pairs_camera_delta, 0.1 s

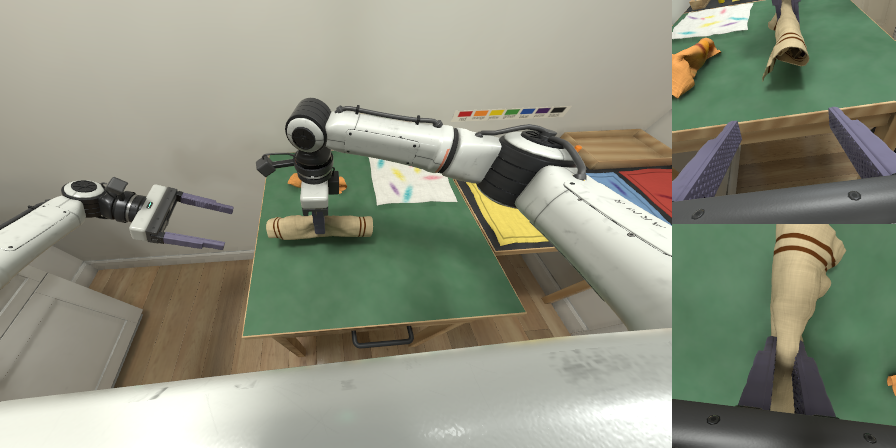R -39 3 549, 0 59 81, -3 -81 58, 17. L -285 6 570, 88 22 42, 8 81 -58, 100. Base. Head -6 54. Camera 1323, 0 -58 -81

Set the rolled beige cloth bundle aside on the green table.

R: position x=+18 y=+5 z=-6 rotation rx=-1.0 ry=+0.0 rz=+0.0 grip=-4 | L: position x=+0 y=+0 z=+0 | base forward=+0 left=+0 turn_left=+0.0 | head pan=-0.1 tilt=+0.0
